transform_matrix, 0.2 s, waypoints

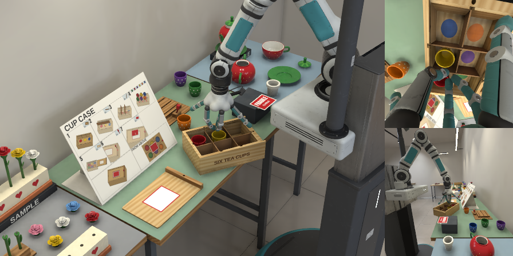R 395 220 117, 4 3 -100, -37 93 1, 10, tips 0 -13 147, 111 -36 131, 8 11 147, -8 11 147, -113 -37 129. Base. Camera -849 1550 1435, 58 -56 -59, -70 -71 -1
matrix: -0.928 -0.371 0.039 0.395 -0.370 0.928 0.031 0.220 -0.048 0.014 -0.999 0.117; gripper: 0.010; thumb: 0.000 -0.013 0.147; index: 0.111 -0.036 0.131; middle: 0.008 0.011 0.147; ring: -0.008 0.011 0.147; little: -0.113 -0.037 0.129
base: 0.000 0.000 0.000

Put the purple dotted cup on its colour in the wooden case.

matrix: -0.961 -0.251 -0.115 0.381 -0.257 0.966 0.036 0.226 0.102 0.064 -0.993 0.127; gripper: 0.009; thumb: 0.000 -0.012 0.146; index: 0.113 -0.037 0.129; ring: -0.007 0.010 0.147
base: -0.001 -0.001 0.000
